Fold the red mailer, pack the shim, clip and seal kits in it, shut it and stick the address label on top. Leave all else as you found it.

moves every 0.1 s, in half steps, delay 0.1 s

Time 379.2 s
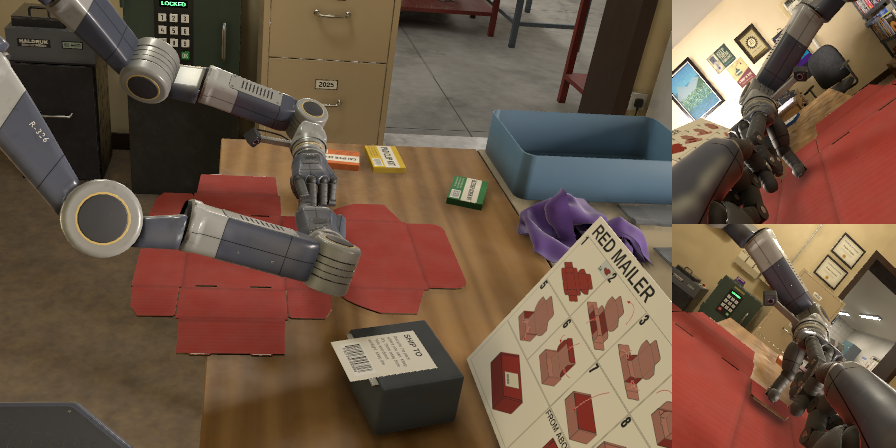C529 R502661517495582556492443582030t516516607i516578607m506544574r490540566l478539560e440614449 L501660534506583445492556583030t515485607i516422607m506456574r490460566l479461560e426614586

R501412467472500498500e500484448
R502428446469500498500
R505460425469500498500
R508486411469500498500 Lt500502498
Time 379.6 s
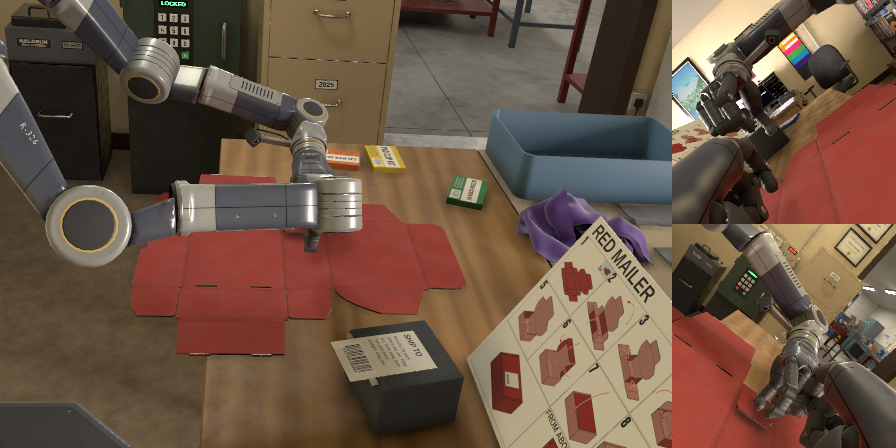C529 R502645509496592539491461591031t515515607i516578607m506544574r490540566l478539560e439612439 L501660534506583445491556583030t515485607i516422607m506456574r490460566l479461560e426614587

R509500404470500496500
R508508408472500498500
R505538428477500501500e499486477 Lt500503499
R505568452484500499500e497498492
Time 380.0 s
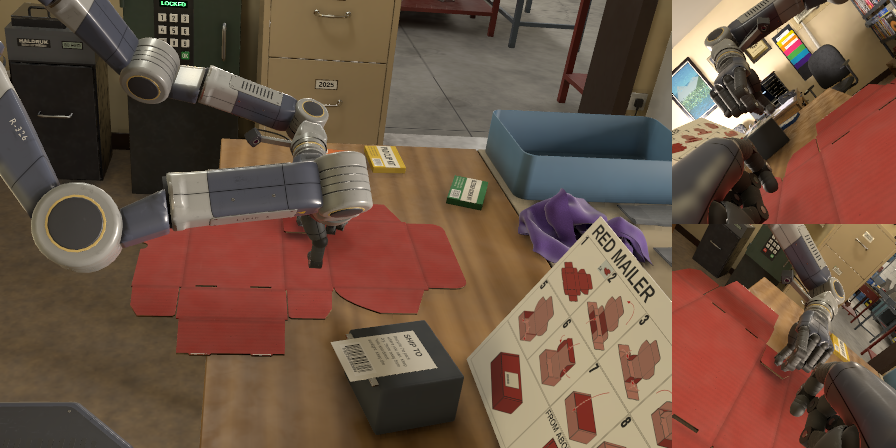C529 R504644488499598518491482598031t515515607i516578607m506544574r490540566l478539560e439608431 L501660534506583445491555583030t516484607i516422607m506456574r490460566l479461560e426614587

R502588477e495510509
R500590497497500500500
R499558504
R499520504
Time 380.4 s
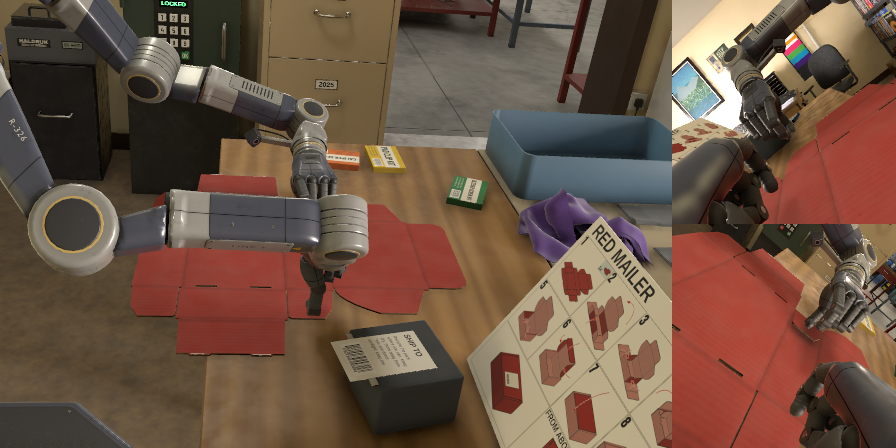C529 R505661481499599511491489599031t515515607i516578607m506544574r490540566l478539560e438609432 L501660534506583445492555583030t516484607i516422607m506456574r490460566l479461560e426614587

Lt500503499
R500500500
R500502500
R500510503
R500518506
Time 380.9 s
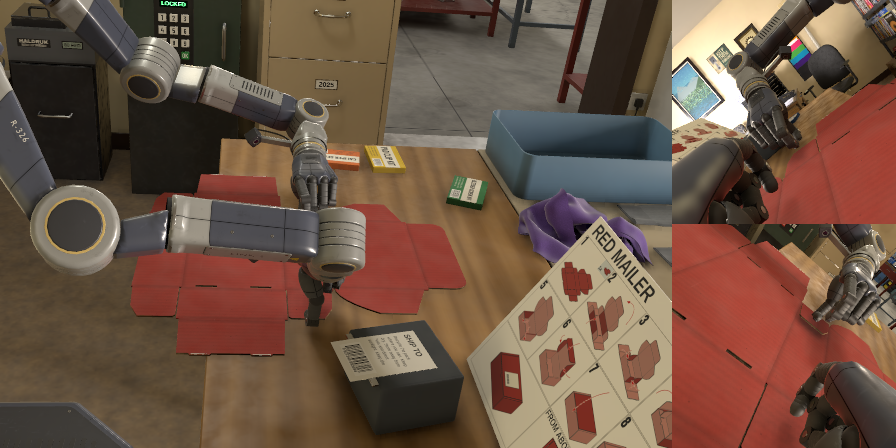C529 R504664482499599511491489599031t515515607i516578607m506544574r490540566l478539560e438609433 L501660534506583445492555583030t516484607i516422607m506456574r490460566l479461560e426614587

R500518506
R500514506
R499508507
R499502513
